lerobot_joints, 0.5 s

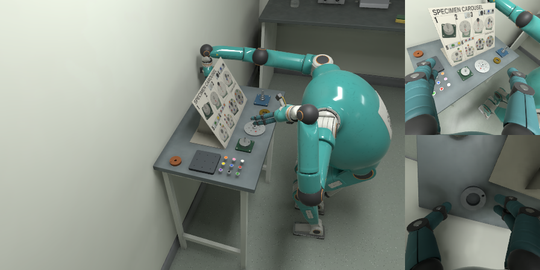R joints 119 36 -55 29 -106 101 90, 709 -198 44, 0 1 -100, -30 96 1, 79, tips 0 -48 146, 12 47 146, -12 48 147. L joints 22 80 86 131 -52 93 -69, 301 300 298, 61 -60 -52, -66 -75 9, 126, tips 0 75 145, 12 -74 147, -12 -74 147. Torso joints 330. Base. Camera 204 1354 1143, 26 -69 -67, -96 -28 -8
{"right_j1.pos": 118.9, "right_j2.pos": 35.9, "right_j3.pos": -55.3, "right_j4.pos": 28.6, "right_j5.pos": -106.0, "right_j6.pos": 100.8, "right_j7.pos": 90.3, "right_grip.pos": 62, "right_thumb_x.pos": 0.0, "right_thumb_y.pos": -48.1, "right_thumb_z.pos": 145.7, "right_index_x.pos": 11.5, "right_index_y.pos": 47.1, "right_index_z.pos": 146.4, "right_middle_x.pos": -11.5, "right_middle_y.pos": 47.8, "right_middle_z.pos": 147.0, "left_j1.pos": 22.2, "left_j2.pos": 80.0, "left_j3.pos": 85.6, "left_j4.pos": 130.8, "left_j5.pos": -51.9, "left_j6.pos": 93.4, "left_j7.pos": -69.2, "left_grip.pos": 100, "left_thumb_x.pos": 0.0, "left_thumb_y.pos": 75.1, "left_thumb_z.pos": 145.4, "left_index_x.pos": 11.5, "left_index_y.pos": -74.1, "left_index_z.pos": 146.5, "left_middle_x.pos": -11.5, "left_middle_y.pos": -74.1, "left_middle_z.pos": 146.5, "t1.pos": 329.8, "forward.pos": 0.0, "left.pos": 0.0, "turn_left.pos": 0.0}

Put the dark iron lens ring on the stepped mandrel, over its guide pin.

{"right_j1.pos": 118.1, "right_j2.pos": 36.2, "right_j3.pos": -55.0, "right_j4.pos": 29.3, "right_j5.pos": -105.7, "right_j6.pos": 100.3, "right_j7.pos": 90.4, "right_grip.pos": 56, "right_thumb_x.pos": 0.0, "right_thumb_y.pos": -44.1, "right_thumb_z.pos": 145.7, "right_index_x.pos": 11.5, "right_index_y.pos": 42.1, "right_index_z.pos": 146.4, "right_middle_x.pos": -11.5, "right_middle_y.pos": 43.8, "right_middle_z.pos": 147.0, "left_j1.pos": 22.2, "left_j2.pos": 80.0, "left_j3.pos": 85.6, "left_j4.pos": 130.7, "left_j5.pos": -51.9, "left_j6.pos": 93.4, "left_j7.pos": -69.2, "left_grip.pos": 100, "left_thumb_x.pos": 0.0, "left_thumb_y.pos": 75.2, "left_thumb_z.pos": 145.4, "left_index_x.pos": 11.5, "left_index_y.pos": -74.1, "left_index_z.pos": 146.5, "left_middle_x.pos": -11.5, "left_middle_y.pos": -74.1, "left_middle_z.pos": 146.5, "t1.pos": 329.8, "forward.pos": 0.0, "left.pos": 0.0, "turn_left.pos": 0.0}
